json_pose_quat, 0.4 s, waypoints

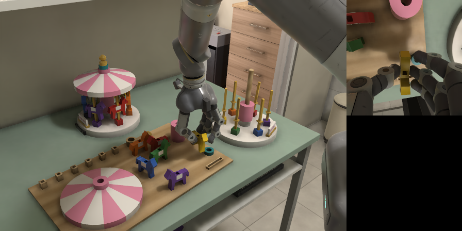R 482 -239 89, -8 -10 -99, -64 -76 13, 12, tips 0 -18 176, 30 25 178, 0 17 179, -30 25 178. Base. Camera 273 569 635, 29 -82 -50, -94 -34 1
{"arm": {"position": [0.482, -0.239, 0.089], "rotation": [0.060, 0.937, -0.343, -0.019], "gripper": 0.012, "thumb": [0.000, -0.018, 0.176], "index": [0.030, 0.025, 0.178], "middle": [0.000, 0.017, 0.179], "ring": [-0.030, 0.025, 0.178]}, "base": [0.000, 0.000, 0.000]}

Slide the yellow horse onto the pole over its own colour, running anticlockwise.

{"arm": {"position": [0.450, -0.355, 0.201], "rotation": [0.054, 0.826, -0.560, -0.034], "gripper": 0.000, "thumb": [0.000, -0.013, 0.174], "index": [0.030, 0.025, 0.179], "middle": [0.000, 0.010, 0.177], "ring": [-0.030, 0.024, 0.178]}}
